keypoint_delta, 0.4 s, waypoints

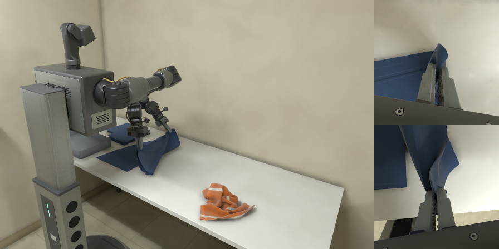R -245 683 1386, 12 99 -7, 92 -14 -36, 5. L -97 728 1752, 58 81 6, 48 -28 -83, 6. Base. Camera 850, 1 36 93, 100 -4 0

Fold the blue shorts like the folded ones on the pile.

R496500502496501501504499499 L499500501498502504502499496 B500500500
